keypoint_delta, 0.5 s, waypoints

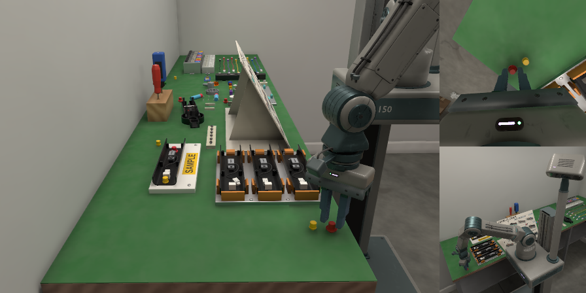R 215 416 588, -1 100 0, -76 -1 65, 21. Base. Camera 446, -1 40 91, 100 1 0

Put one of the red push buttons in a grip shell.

R500510500483500514515500486 B500500500
